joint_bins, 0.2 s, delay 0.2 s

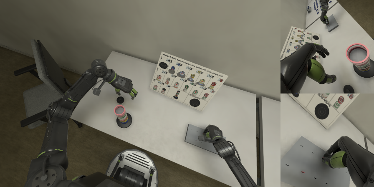R joints 43 69 -67 103 41 -45 51, 482 -357 39, 0 1 -100, 100 -2 0, 0, tips 15 41 125, 17 54 126, 7 43 74, -10 40 66, -22 39 59. L joints 56 41 -37 96 91 -92 -39, 475 171 236, 0 -1 -100, -13 99 0, 65, tips 15 -7 124, 24 -87 125, 6 -86 125, -10 -40 64, -22 -39 56. Torso joints 461. Base. Camera 224 -10 877, 41 15 -90, 35 -94 0

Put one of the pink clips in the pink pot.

140 132 132 145 149 121 101 0 128 128 128 128 128 128 128 128 126 128 128 126 128 128 127 110 135 130 120 118 148 124 172 128 128 128 128 128 128 128 128 128 128 128 128 129 128 129 128 128 128 128
